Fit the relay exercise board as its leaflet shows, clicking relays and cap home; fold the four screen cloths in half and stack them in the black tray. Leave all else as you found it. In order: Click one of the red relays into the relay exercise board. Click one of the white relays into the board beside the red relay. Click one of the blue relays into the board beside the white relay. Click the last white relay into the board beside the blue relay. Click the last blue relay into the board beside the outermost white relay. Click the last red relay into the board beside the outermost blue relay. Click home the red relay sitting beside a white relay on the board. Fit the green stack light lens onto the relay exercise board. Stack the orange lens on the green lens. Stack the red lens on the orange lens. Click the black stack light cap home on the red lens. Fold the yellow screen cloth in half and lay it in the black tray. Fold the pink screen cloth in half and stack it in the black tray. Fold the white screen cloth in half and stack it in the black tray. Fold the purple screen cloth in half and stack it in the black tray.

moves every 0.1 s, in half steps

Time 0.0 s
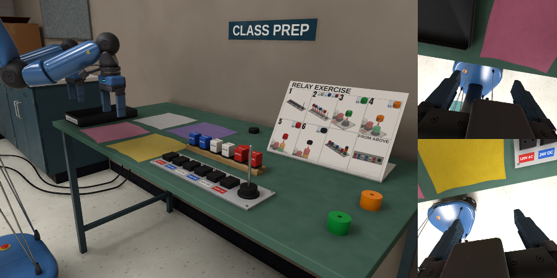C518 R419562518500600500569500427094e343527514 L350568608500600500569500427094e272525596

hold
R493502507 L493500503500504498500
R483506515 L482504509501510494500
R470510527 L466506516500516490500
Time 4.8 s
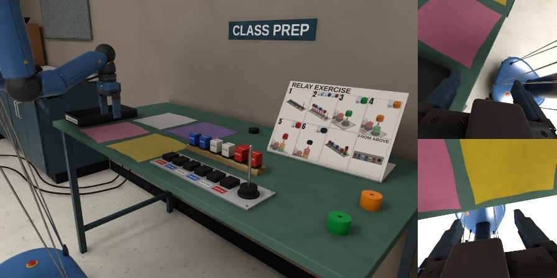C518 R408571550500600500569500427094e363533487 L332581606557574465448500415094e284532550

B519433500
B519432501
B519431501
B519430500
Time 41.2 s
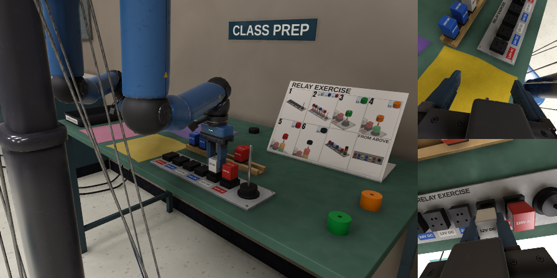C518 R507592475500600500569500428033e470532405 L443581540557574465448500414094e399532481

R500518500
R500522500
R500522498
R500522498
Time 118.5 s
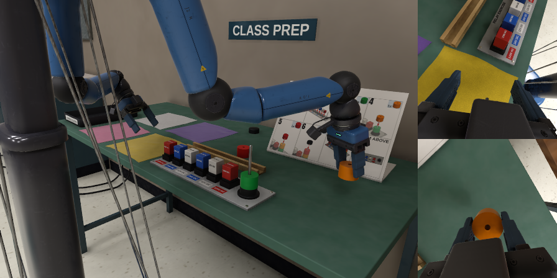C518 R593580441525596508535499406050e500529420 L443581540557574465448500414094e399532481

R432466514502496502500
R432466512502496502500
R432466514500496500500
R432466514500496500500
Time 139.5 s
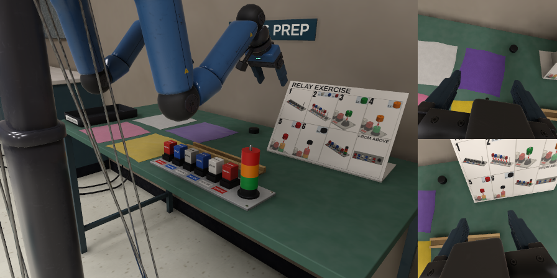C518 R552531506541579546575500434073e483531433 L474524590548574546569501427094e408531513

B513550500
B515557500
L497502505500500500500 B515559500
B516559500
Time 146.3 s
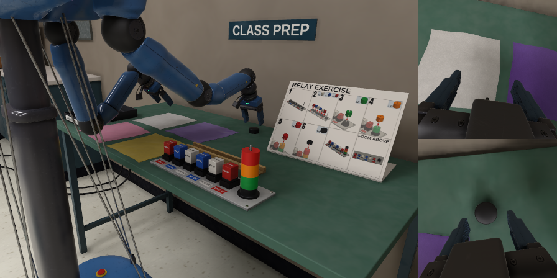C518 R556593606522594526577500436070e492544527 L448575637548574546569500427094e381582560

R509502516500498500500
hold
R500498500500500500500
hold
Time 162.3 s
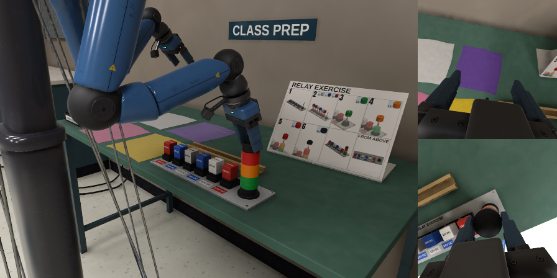C518 R530567451531594517548500412049e448527396 L477524582549574546569500427094e410531506

R500506500
hold
hold
R502508500
R502510500
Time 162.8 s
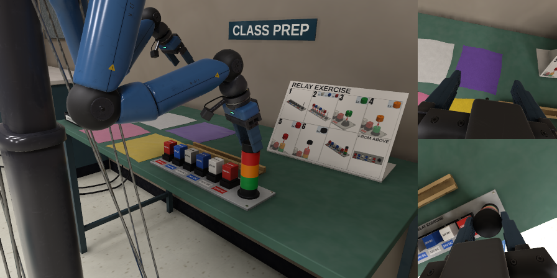C518 R530568451531594517548500412049e448527396 L477524582549574546569500427094e410531506

R502514500
R502516500
R502518500
R502520500
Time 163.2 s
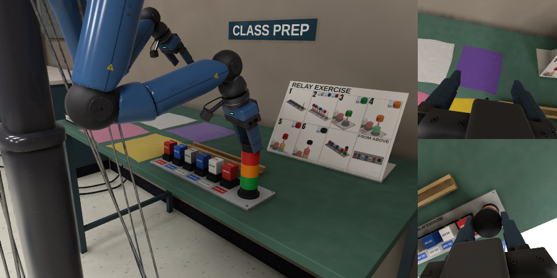C518 R530568451532593517548500412049e448527396 L477524582549574546569500427094e410531506

hold
hold
hold
R502516500499500504490
hold
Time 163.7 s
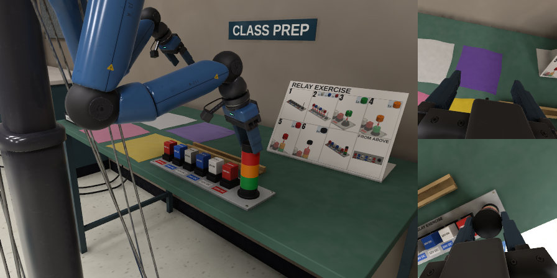C518 R530568451532593517547500412049e448527396 L477524582549574546569500427094e410531506

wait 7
R502518500
hold
R502522500
hold
R502524500
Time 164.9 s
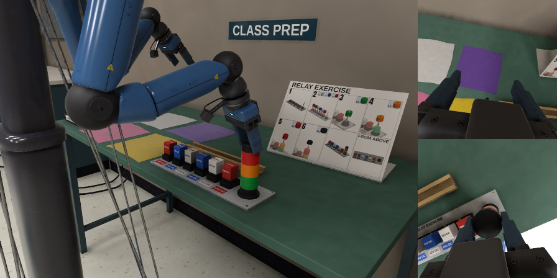C518 R530568451532593517547500412049e448527396 L477524582549574546569500427094e410531506

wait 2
R500518500
R500512500
R500508500
R500502500
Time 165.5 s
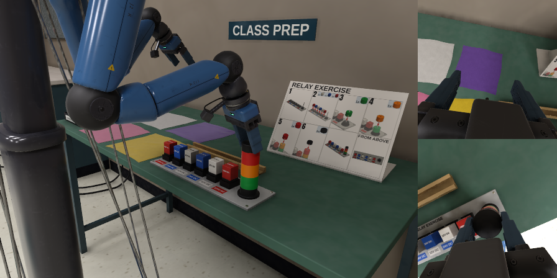C518 R530568451531594517547500412049e447527396 L477525582549574546569500427094e411531506

R500500500
R500498500
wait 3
R500500500500500500515
hold
hold
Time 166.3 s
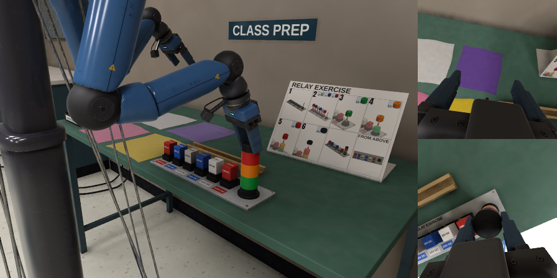C518 R530568451531594517547500412049e448527396 L477524582549574546569500427094e411531506

hold
hold
hold
hold
hold
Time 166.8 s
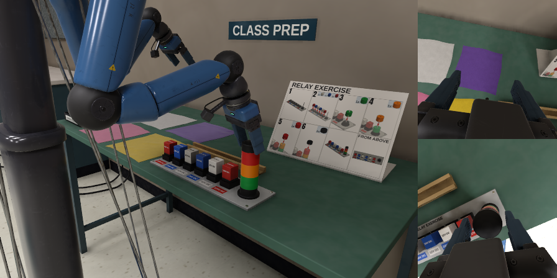C518 R530568451531594517547500412064e448527396 L477525583548574546569500427094e411531506

R500484500 L503512486497504504500
R501466504 L505528468494508509493
R505458517500502502500 L508544451491512514500
R509464533497506505500 L511554439488514518489
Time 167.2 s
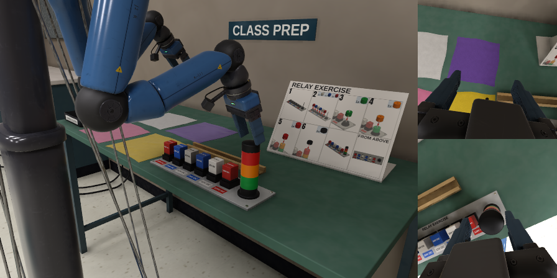C518 R531561453530594516546500411064e451528397 L479532574545580539563502423088e410531504

R513484554496510509500 L512558433488516518500
R515504573496512511500 L512558433488516518496
R516512579496514511500 L512558435486516519500
R514512579498516512497 L512560435486516519495
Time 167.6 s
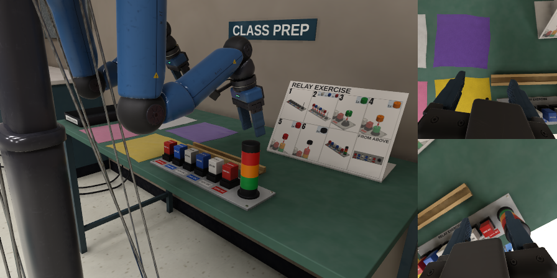C518 R534562469524597510537500407064e467532407 L481545560537589526553502415074e408532499

R512510578498516512500 L510558435488518518500
R513510576496514511500 L508556432488518518496
R515510577496514511500 L508556432486516518500
R512512578498514512500 L510554433488516520496
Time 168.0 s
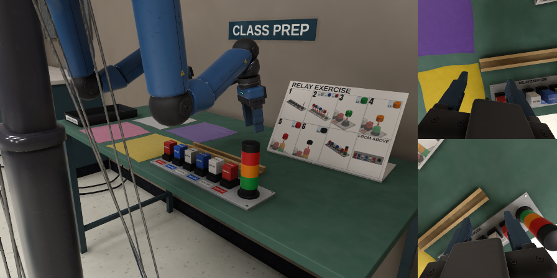C518 R537564486516599504526500403061e480532422 L483558545526596513542501409066e406532497

R508518577499514512500 L510550435490520518500
R502524576499512512497 L508544434492524519496
R498528575499512512500 L506542432494526519500
R496528575500512510500 L508540432496526518496
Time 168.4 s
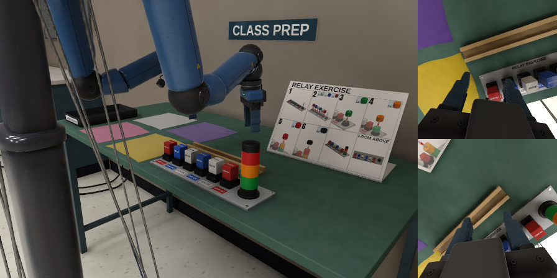C518 R538570503507600501516500401058e489529436 L485568530513599505524502403058e407532496

R496528575500512510500 L506542434494524517500
R497528573500512510500 L505540436494524517500
R497522561500510508500 L505532448495520515500
R497514542501508506500 L505522464496514511500
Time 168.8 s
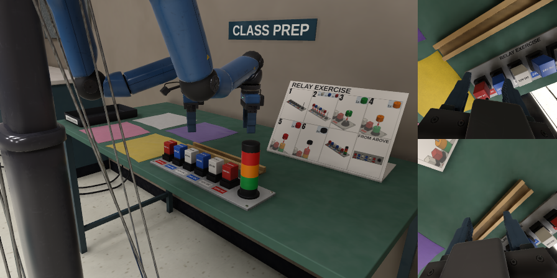C518 R537576518500600500507500400058e495524449 L486576518501600501508500400058e410532495

R497508522 L502510480
L500502492500502500497
L498500498500500500497
R500498498 L498498500500500500500
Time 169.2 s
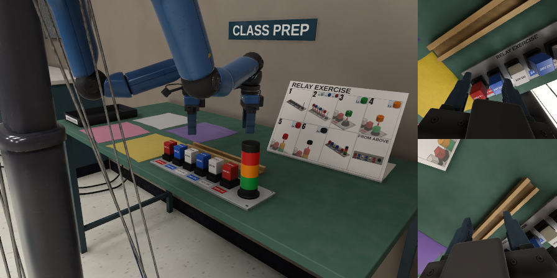C518 R537576519500600500506500400058e496522451 L487577516500600500507500400055e411532495

hold
hold
hold
B500500503
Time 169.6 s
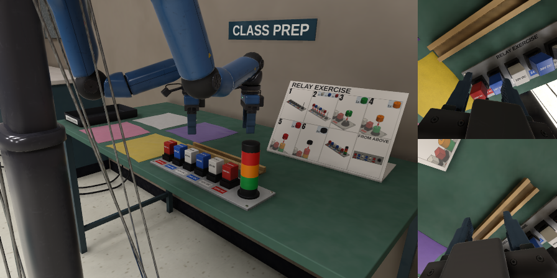C518 R537577519500600500507500400058e496522451 L487576516500600500506500400055e411532495

L500500500 B500500511
B500500523
B500500535
B500500546
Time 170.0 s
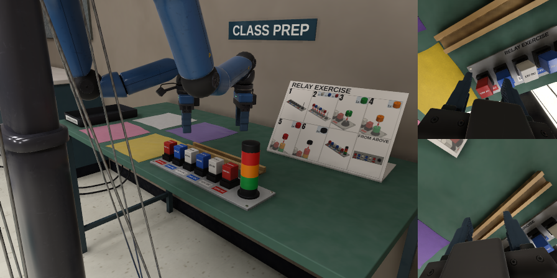C518 R530577528499600501515501401058e495522456 L480576521500600500515500401055e407532494

B500500555
B500500563
B500500570
B500500574
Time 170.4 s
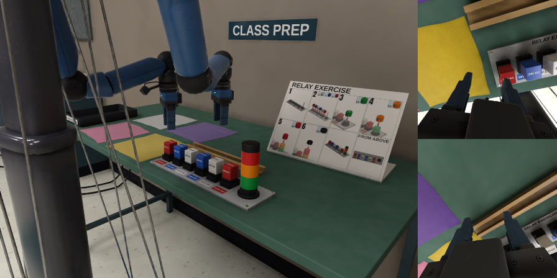C518 R510577548499600500534500406058e491522469 L463576531500600500534500406055e397532491

B500500576
B500500575
B500500573
B500500569
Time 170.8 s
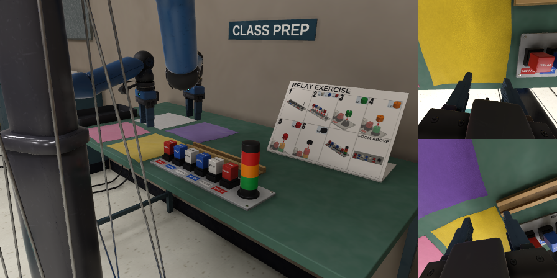C518 R483577565500600500555500416058e482522484 L441577538500600500555500416055e386532483

B500500562
B500500554
B500500545
B500500535
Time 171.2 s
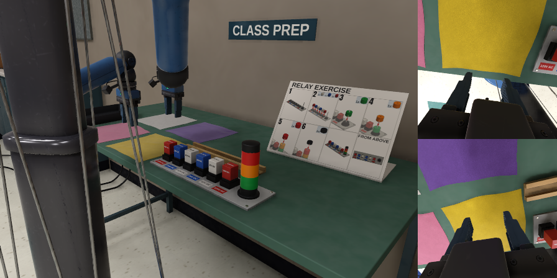C518 R463577573500600500567500426058e474522493 L425576539500600500567500426055e379532477

B500500523
B500500510
hold
hold
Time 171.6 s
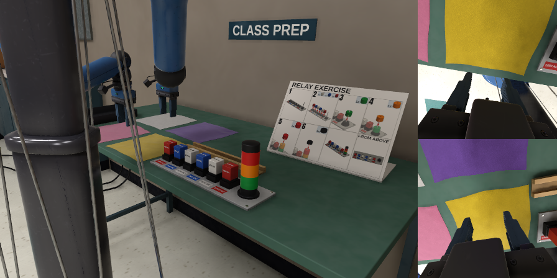C518 R459577574500600500569500428058e472522496 L422576539500600500569500428055e378532475

R502512499 L500512500
R500528500500500500497 L500528500
R501544502 L500544500
R501554502 L500556500
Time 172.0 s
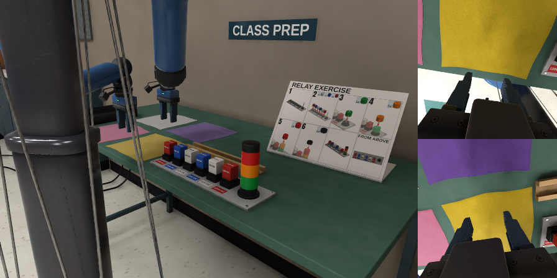C518 R459584574500600500569500428058e472522496 L422584539500600500569500428055e377532474

R501560502 L500560500
R501560502 L500560500
R501560502502502499500 L501560502
R501556502 L500556500
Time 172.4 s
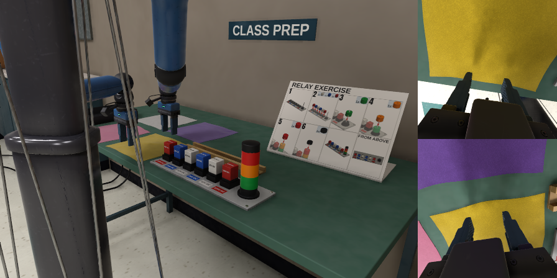C518 R460598575500600500569500427055e471521497 L423598540500600500569500428055e377532474

R500546500500500500500 L500546500
R500532500 L500532500
R500516500 L500516500
hold
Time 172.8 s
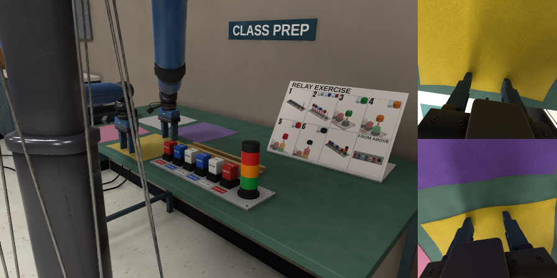C518 R460604575500600500569500427055e471520500 L423604540500600500569500428055e378532475

L502500499500502500500
hold
hold
R498504501 L497502500
